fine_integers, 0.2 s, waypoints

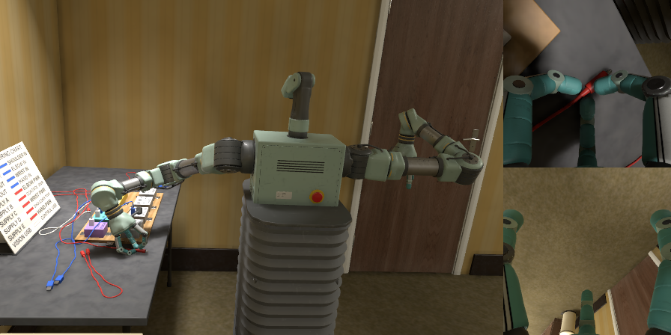R 231 -475 273, 0 0 -100, 100 0 0, 142, tips 0 -82 147, 71 41 147, -71 41 147. L 93 522 6, -8 -51 -86, -14 -85 51, 17, tips 0 17 132, 14 -7 133, -14 -8 133. Base. Camera -1247 273 719, 96 -10 -27, -8 -99 7
23150,-47462,27339,-22185,-22212,32,14210,0,-8184,14667,7072,4081,14673,-7072,4082,14673,9331,52223,584,25934,-2101,-591,1662,0,1692,13247,1428,-733,13274,-1399,-766,13258,0,0,0

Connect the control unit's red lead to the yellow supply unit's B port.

23153,-47462,27345,-22184,-22212,26,14210,0,-8180,14669,7068,4079,14675,-7068,4079,14675,9339,52163,370,25995,-2011,-495,1120,0,1792,13247,928,-533,13275,-999,-566,13258,0,41,1
